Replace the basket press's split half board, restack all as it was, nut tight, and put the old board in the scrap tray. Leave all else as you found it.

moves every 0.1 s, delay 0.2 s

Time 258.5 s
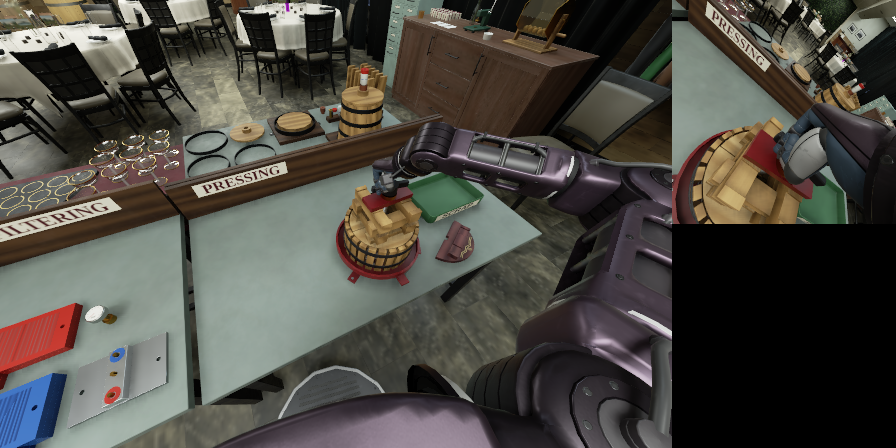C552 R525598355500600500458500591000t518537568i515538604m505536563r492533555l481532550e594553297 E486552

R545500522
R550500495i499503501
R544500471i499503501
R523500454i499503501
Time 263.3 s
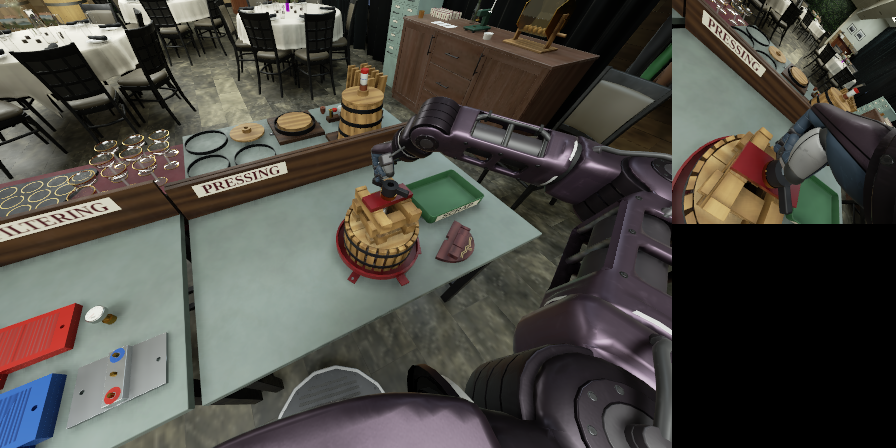C552 R525590355500600500458500591000t518537569i514541605m505536564r492533555l481532550e592551299 E486552

Rt496455527i504538498m501550536
Rt497460512i505526496m502543521
Ri502513497m500528505
Rt499491498i503506498m500513500
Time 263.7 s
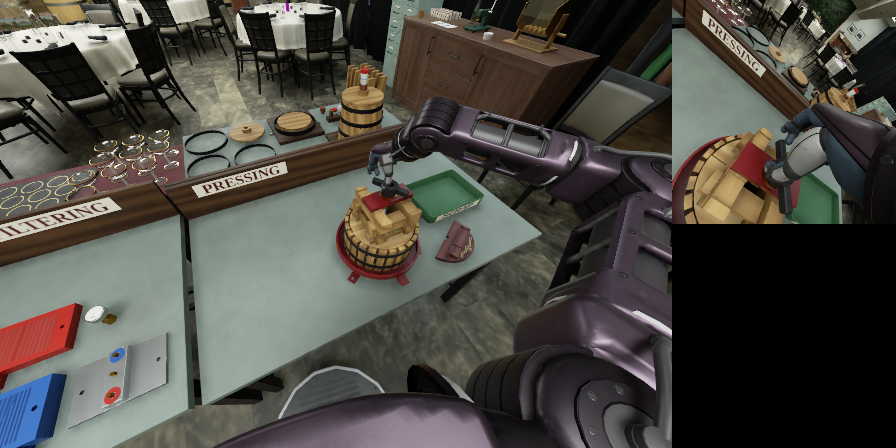C552 R525590355500600500458500591069t513499605i517583606m505577606r492533555l482532550e592551299 E486552

Ri502504499
hold
hold
R500491492t500510501i500486501m500490499
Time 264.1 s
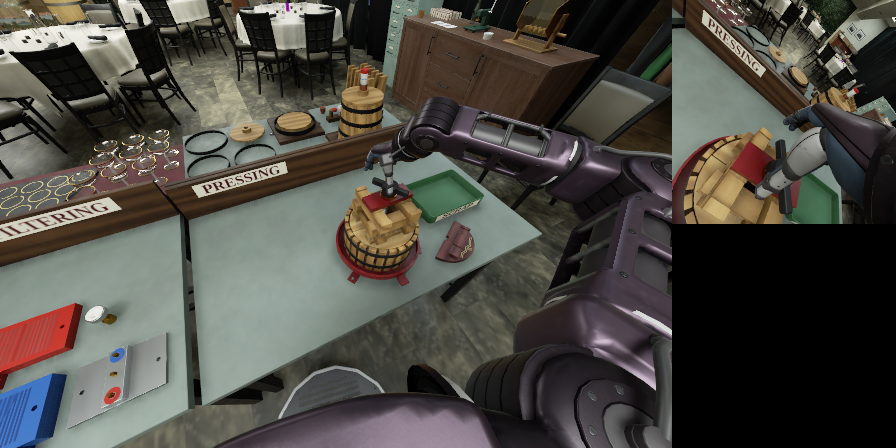C552 R525590355500600500458500591080t513490603i520589604m505589606r492533555l482532550e592551299 E486552

R501481484t500511501i500488501m500488499
R502469475t500513500i500487500
R503464471t500503500i500501500m500499500
R503467473t500513500i500495500m500494500r500501499l500501498e508486489
R502475479t500506500i500497500m500497500r500501500l500501500e506486491
